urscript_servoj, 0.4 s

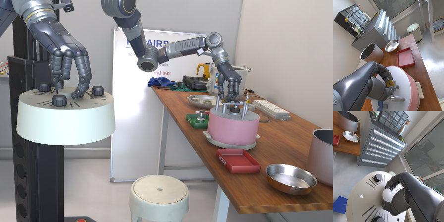R joints 69 43 -54 127 46 -103 12, 408 -268 306, 0 0 -100, 99 15 0, 32, tips 14 24 124, 24 70 125, 6 71 125, -10 43 56, -22 42 51. L joints 88 46 -62 86 64 -78 -38, 444 456 187, 0 0 -100, -95 32 0, 15, tips 15 -33 124, 24 -62 125, 6 -62 125, -10 -41 58, -22 -40 52. Torso joints 638. Base. Camera 928 -674 460, -53 80 -28, 81 58 9
servoj([1.1992, 0.7437, -0.9425, 2.2088, 0.8064, -1.8052, 0.2071]) # right
rq_move(171) # right
set_thumb([0.014, 0.024, 0.124]) # right
set_index([0.024, 0.070, 0.125]) # right
set_middle([0.006, 0.071, 0.125]) # right
set_ring([-0.010, 0.043, 0.056]) # right
set_little([-0.022, 0.042, 0.051]) # right
servoj([1.5284, 0.8000, -1.0797, 1.5084, 1.1179, -1.3584, -0.6623]) # left
rq_move(216) # left
set_thumb([0.015, -0.033, 0.124]) # left
set_index([0.024, -0.062, 0.125]) # left
set_middle([0.006, -0.062, 0.125]) # left
set_ring([-0.010, -0.041, 0.058]) # left
set_little([-0.022, -0.040, 0.052]) # left
set_torso([0.638])
set_base([0.000, 0.000, 0.0000])

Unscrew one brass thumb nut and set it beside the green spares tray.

servoj([1.1974, 0.7460, -0.9410, 2.2086, 0.8077, -1.8060, 0.2088]) # right
rq_move(209) # right
set_thumb([0.017, 0.050, 0.116]) # right
set_index([0.022, 0.056, 0.121]) # right
set_middle([0.006, 0.058, 0.120]) # right
set_little([-0.021, 0.041, 0.052]) # right
servoj([1.4804, 0.5900, -1.1156, 1.7882, 0.3396, -1.4027, 0.3726]) # left
rq_move(254) # left
set_thumb([0.016, -0.045, 0.120]) # left
set_index([0.023, -0.055, 0.123]) # left
set_middle([0.006, -0.056, 0.123]) # left
set_ring([-0.010, -0.042, 0.056]) # left
set_little([-0.021, -0.041, 0.052]) # left
set_base([0.000, 0.000, 0.0004])
